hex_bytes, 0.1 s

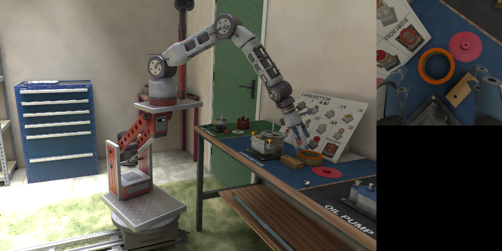R 516 379 1200, 45 89 -10, -39 9 -92, 126, tips 18 -71 147, 18 71 147, -18 71 147, -18 -71 147. Base. Camera 473, 0 25 97, 100 -1 0

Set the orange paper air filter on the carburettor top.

82A7EF85184882C723000800800800800800800800800800800800800800800800
